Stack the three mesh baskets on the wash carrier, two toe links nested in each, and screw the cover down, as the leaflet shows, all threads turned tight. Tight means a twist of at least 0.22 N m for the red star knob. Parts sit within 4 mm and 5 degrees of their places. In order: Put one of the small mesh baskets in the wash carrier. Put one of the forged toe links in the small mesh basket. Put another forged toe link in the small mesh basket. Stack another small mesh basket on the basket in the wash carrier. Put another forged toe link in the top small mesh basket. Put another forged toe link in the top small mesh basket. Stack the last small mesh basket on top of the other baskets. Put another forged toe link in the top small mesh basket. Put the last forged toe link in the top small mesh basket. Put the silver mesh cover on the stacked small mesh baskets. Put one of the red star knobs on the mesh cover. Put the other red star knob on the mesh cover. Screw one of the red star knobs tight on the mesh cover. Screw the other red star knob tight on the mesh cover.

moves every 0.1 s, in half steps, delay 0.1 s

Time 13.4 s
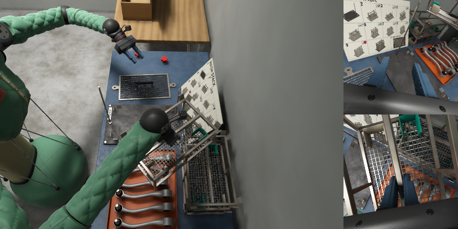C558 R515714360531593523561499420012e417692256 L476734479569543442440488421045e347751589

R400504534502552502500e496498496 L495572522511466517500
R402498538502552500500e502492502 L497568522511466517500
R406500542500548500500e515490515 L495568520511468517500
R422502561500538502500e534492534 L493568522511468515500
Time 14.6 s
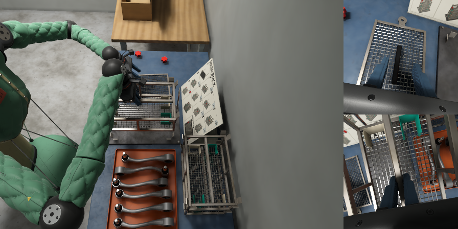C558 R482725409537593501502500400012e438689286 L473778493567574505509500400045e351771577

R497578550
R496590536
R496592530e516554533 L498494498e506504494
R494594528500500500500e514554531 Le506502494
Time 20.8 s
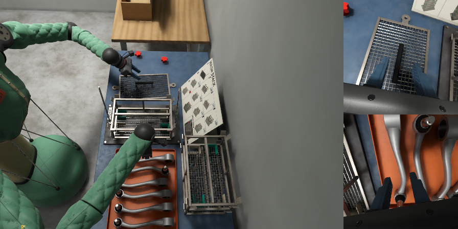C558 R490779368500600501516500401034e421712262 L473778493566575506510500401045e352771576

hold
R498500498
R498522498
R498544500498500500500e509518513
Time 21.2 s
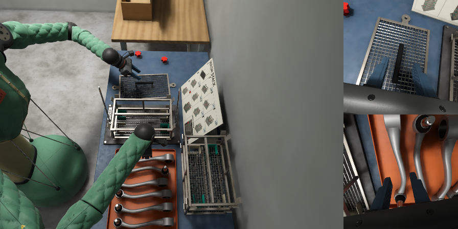C558 R490779368500600501516500401034e421712261 L473778493566575506510499401045e352771576

R496558500e511522517
R496560498
R498554498
R498544498
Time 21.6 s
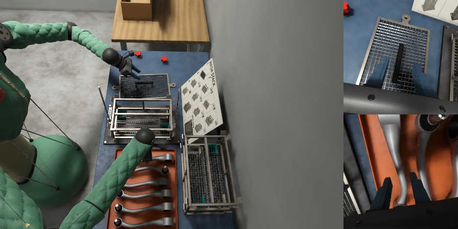C558 R489792367500600500516500401034e421716263 L473779493566575506510499401045e352771576

R498538500
R498534500
R498520498
hold
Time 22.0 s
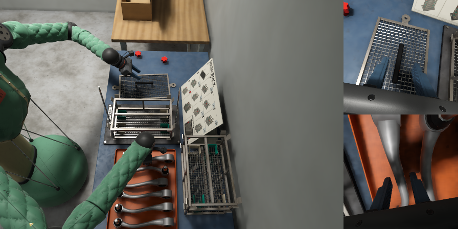C558 R489801368500600500516500401034e421720264 L473778493566575506510500401045e352771576

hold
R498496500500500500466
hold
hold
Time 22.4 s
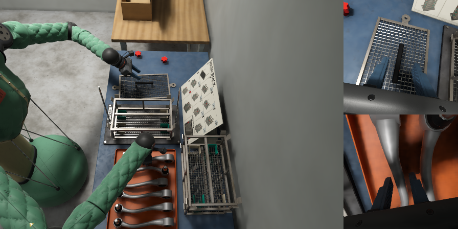C558 R489801367500600500516500401020e421721264 L473778493566575506510500401045e352771576

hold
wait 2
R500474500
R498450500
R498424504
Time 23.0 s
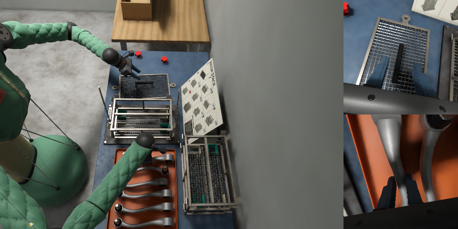C558 R489800367500600499516500401019e421720264 L473779493566575506510500401045e352771576

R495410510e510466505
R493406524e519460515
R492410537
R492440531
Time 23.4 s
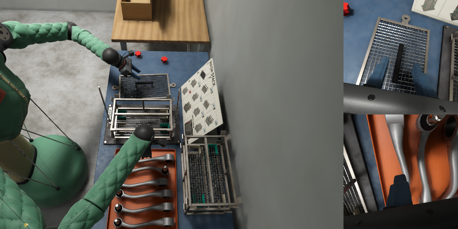C558 R489782370500600500516500401000e422712263 L472778493566574507510500401045e352771576

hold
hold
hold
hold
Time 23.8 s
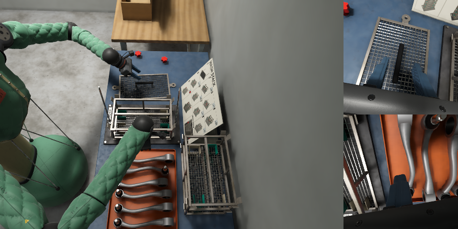C558 R488775374500600499516499401000e424710265 L473779493566575506510499401045e352771576

R498496500500500500533
hold
hold
R498498498
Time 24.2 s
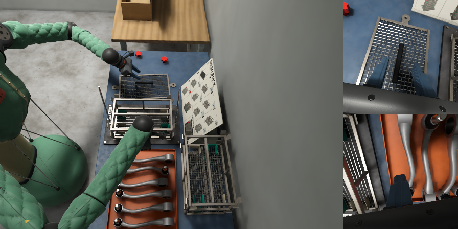C558 R488774374500600499516500401003e424710265 L473778493566575506510499401045e352771576

hold
hold
R501504490
R506516474
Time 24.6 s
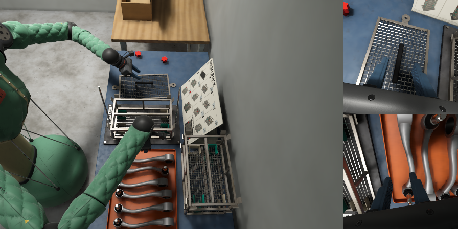C558 R488775374500600499516500401033e424710265 L473778493566575506510499401045e352771576

R508536465502498500500
R506558468
R503568478
R502562492
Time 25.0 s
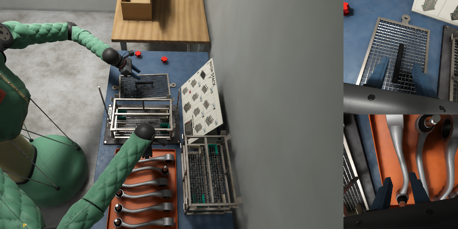C558 R490785367499600500517500401033e421715262 L472778493566575506510500401045e352771576

R500554498
R498544500
R498538500
R498534500e509514513
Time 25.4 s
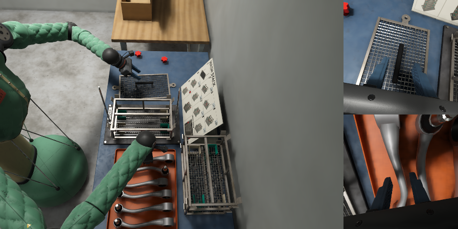C558 R490796367500600500517500401033e421720263 L473778493566575506510499401045e352771576

R498526500
hold
hold
R498496498500500498467
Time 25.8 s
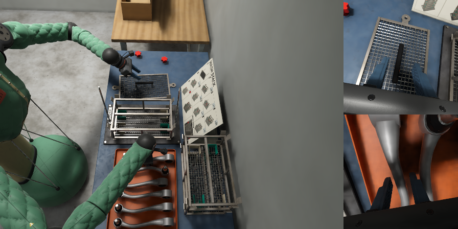C558 R490801367500600500517500401033e421720264 L473778493566575506510500401045e352772576

hold
hold
hold
hold
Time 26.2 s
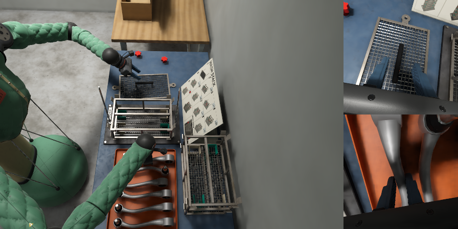C558 R490801367500600500517500401019e421720263 L473778493566575506510500401045e352772576

hold
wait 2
R498476500
R498450500
R498422506
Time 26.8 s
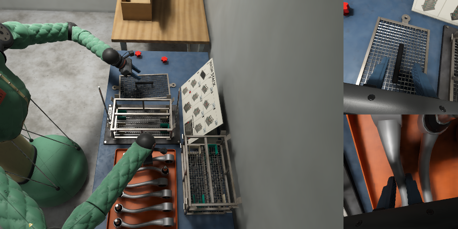C558 R490798367500600500517500401019e421720263 L473779493566575506510500401045e352772576

R495408512
R494404526
R492408539500498500500e528466528
R489416553e532466534
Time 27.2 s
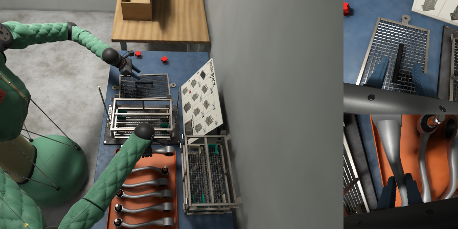C558 R489780371501600500517500402019e422713263 L472778493566574507510500401045e352772576

R486422563
R483432575
R481448583
R481466589
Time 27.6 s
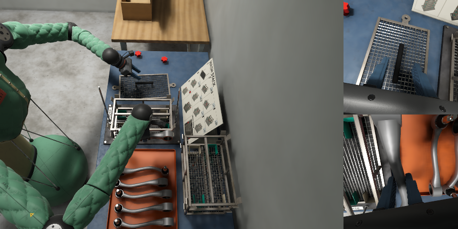C558 R486765385500600500518500402019e429707271 L473778493566575507510500401045e352772576

R480480591500498500500
R479492589
R481498579e536502566
R485506557
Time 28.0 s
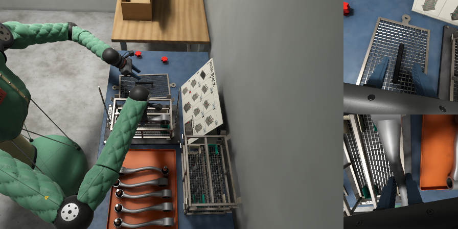C558 R483763405500600499519499402019e438706285 L473779493566575506510499401045e352772576

R490508535
R493506516
hold
hold
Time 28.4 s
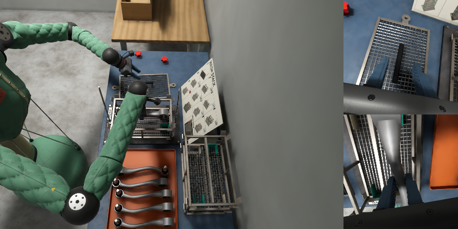C558 R481765412500600500519500402019e441707292 L473779493566575506510499401045e352772576

hold
R498496498
hold
R500496496
R500496496
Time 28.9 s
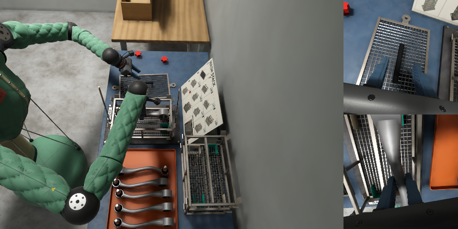C558 R481765412501600500519500402019e441707292 L473779493566575506510499401045e352771576

hold
hold
hold
R498516500502500502500
R498540500
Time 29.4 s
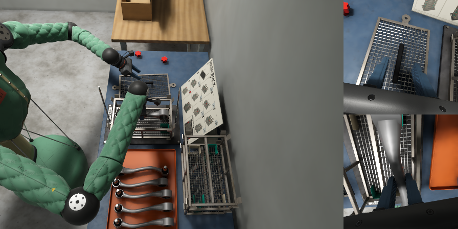C558 R481765412501600500519500402019e441707292 L473778493566575506510499401045e352771576

R498560498
R498568498
R498570498
R496568498
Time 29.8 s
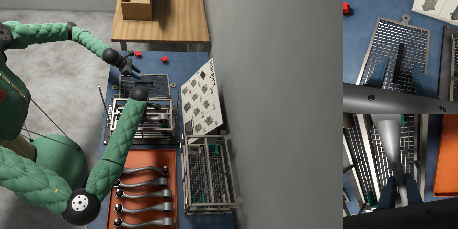C558 R481777412500600500519501402019e441714292 L473779493566575506510499401045e352771576

R498552498
R496538498
R498526498
R498526498
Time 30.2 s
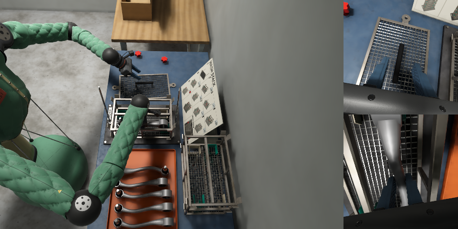C558 R481791412500600501519501402019e440721293 L473779493566575506510499401045e352771576

R498524498e503514512
R498520498e503510510
R498508498
R498500498
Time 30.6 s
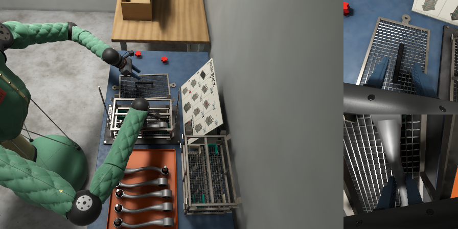C558 R481797412500600500519501402019e440723294 L473779493566575506510499401045e352771576

hold
hold
R498496498500500500510
R498496498500500500508
hold
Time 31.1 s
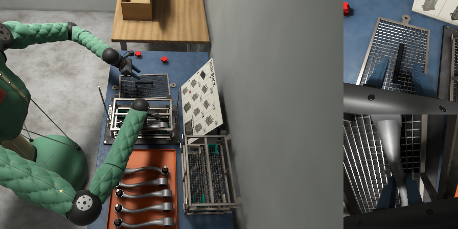C558 R481797412500600500519500402029e440723294 L473778493566575506510499401045e352771576

hold
R498486498
R500464498
R500440500
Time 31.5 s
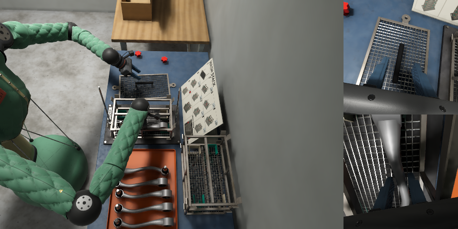C558 R481795412500600500519500402027e440722294 L473779493566575506510499401045e352772576

R498420500
R498410494
R499404486
R500418464500500500506
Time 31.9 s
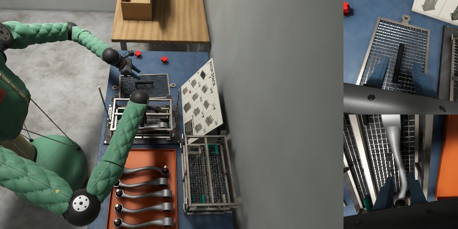C558 R481778412500600501519501402027e440716292 L473779493566575506510499401045e352771576

R502452432e479474455
R504484410e466488436
R504504402e460500432
R504516402
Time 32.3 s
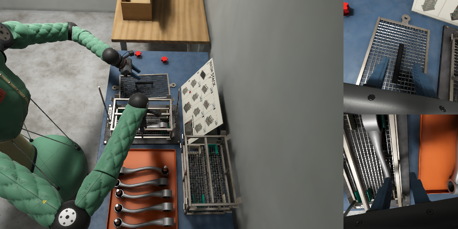C558 R482770397500600501519501402033e435709281 L473778493566574506510499401045e352771576

R504516402
R504516404
R506516401
R504516402
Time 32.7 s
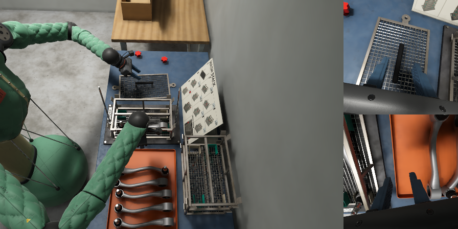C558 R483774376500600501519501402033e425710266 L473778493566575506510499401045e352771576

R503514412e459498454
R503512426
R503506446
R500504466
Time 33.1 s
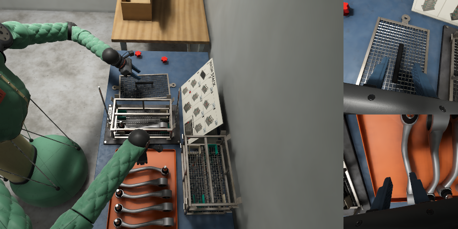C558 R485778357500600501519501402033e413710253 L472778493566575507510500401045e352771576

R499500486
hold
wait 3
R498496502
R498496504
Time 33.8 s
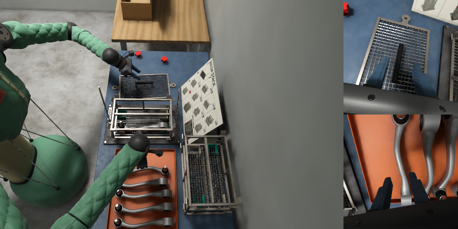C558 R485778355500600501519501402033e412710252 L473778492566575506510500401045e352771576

R498496502
hold
R498496500
hold
R498510500
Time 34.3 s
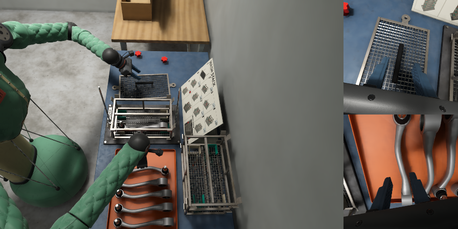C558 R485778355500600500519501402033e412710252 L473778492566575507510500401045e352771576

R498534498498498498500
R498554498
R498562498
R498558500
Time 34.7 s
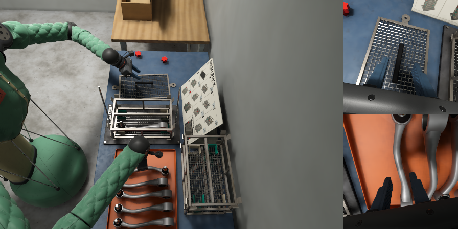C558 R485787355500600499520499402033e413713253 L473778493566575507510500401045e352771576

R496550500
R498542500
R498538500e509514511
R498528500
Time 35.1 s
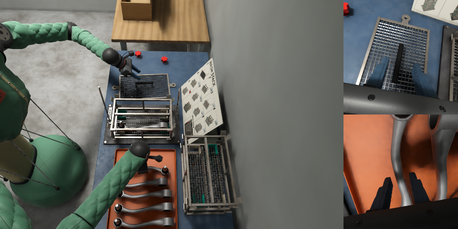C558 R485798355500600500520500402033e413718254 L473778492566575507510500401045e352771576

hold
hold
R498496498500500500467
hold
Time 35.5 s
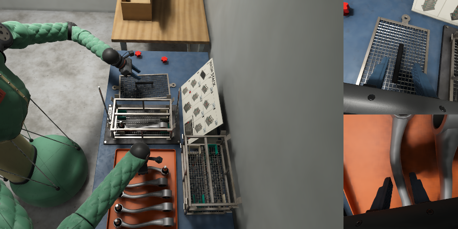C558 R485801355500600500520499402033e413718254 L473778493566575506510500401045e352771576

hold
hold
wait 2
R498472500
R498442502
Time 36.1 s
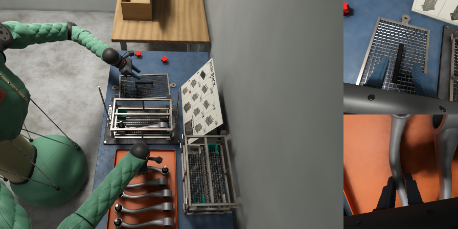C558 R485801355500600500519500402019e413718254 L473778493566575507510500401045e352771576

R499416514
R498402528
R495406552
R494416572e547476545
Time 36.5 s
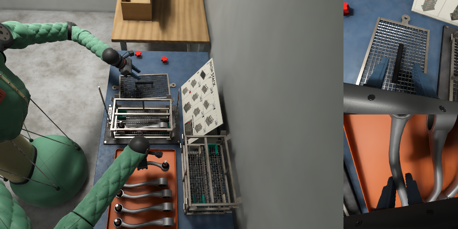C558 R485785358500600500520500402019e414713254 L473778492566574507510500401045e352771576

R495428586e556474557
R496434592
R494442599
R492450601
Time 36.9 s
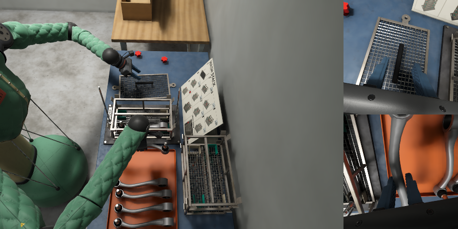C558 R484770375500600499519499402019e424708264 L473779493566575507510500401045e352772576

R492460603
R492472603e555494587
R493484609e554498591
R493492609e550502593
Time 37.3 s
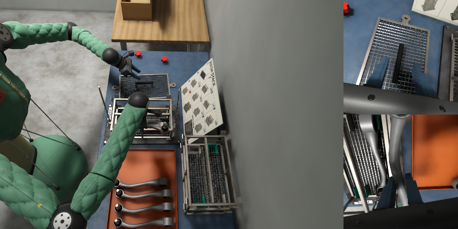C558 R482762398500600499519499402019e435705281 L473778493566575507510500401045e352772576

R491496609
R491494607
R492496603
R494498591
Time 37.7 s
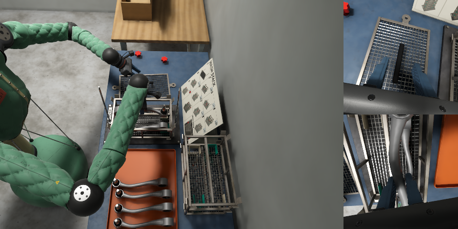C558 R481762422500600499519499402019e445705301 L473779493566575506510499401045e352771576

R494504568
R495510544
R497506518
R498498504
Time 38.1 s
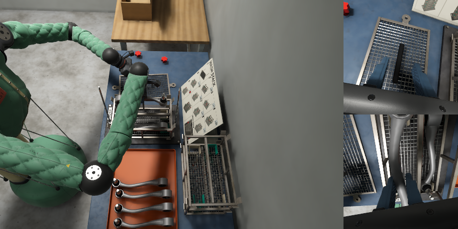C558 R480764438500600499520499402019e450707315 L473779493566575506510499401045e352772576

hold
hold
hold
hold
R500494496
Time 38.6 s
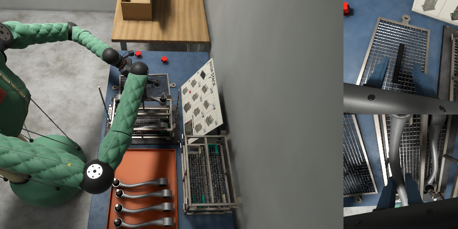C558 R480764439500600499520499402019e450707316 L473778493566575506510499401045e352772576

R500494494
hold
hold
hold
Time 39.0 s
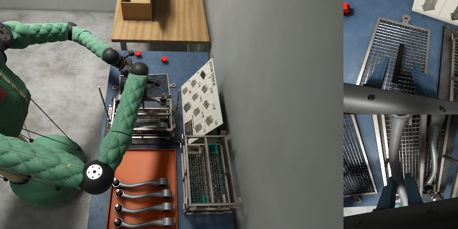C558 R480764438500600500520500402019e450707316 L473778493566575506510499401045e352772576

R498518498500502500500
R498540498
R498560496
R498568498500500498500
